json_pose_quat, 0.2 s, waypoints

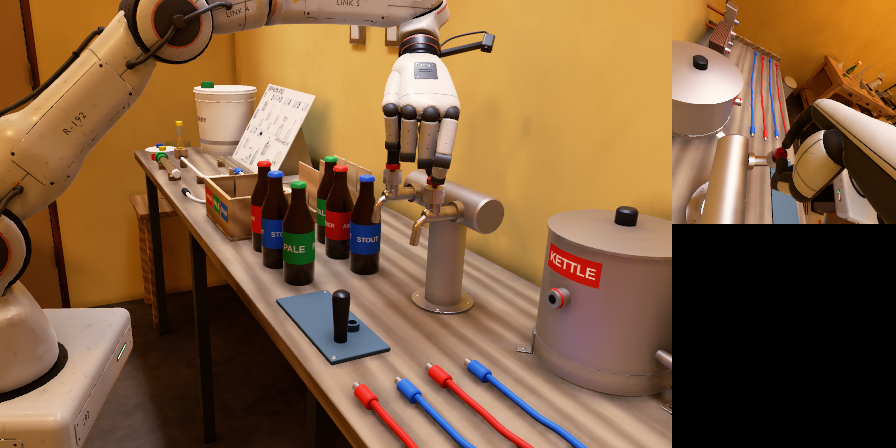R 656 176 242, 1 0 -100, -10 -99 0, 8, tips 24 44 155, 26 83 156, 9 63 89, -14 60 80, -31 59 72. Base. Camera 449 -704 467, 7 95 -31, 100 -6 1
{"arm": {"position": [0.656, 0.176, 0.242], "rotation": [0.000, 0.999, -0.051, 0.003], "gripper": 0.008, "thumb": [0.024, 0.044, 0.155], "index": [0.026, 0.083, 0.156], "middle": [0.009, 0.063, 0.089], "ring": [-0.014, 0.060, 0.080], "little": [-0.031, 0.059, 0.072]}, "base": [0.000, 0.000, 0.000]}

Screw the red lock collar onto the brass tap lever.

{"arm": {"position": [0.657, 0.174, 0.242], "rotation": [0.003, 1.000, -0.016, -0.002], "gripper": 0.012, "thumb": [0.024, 0.041, 0.155], "index": [0.026, 0.086, 0.156]}}
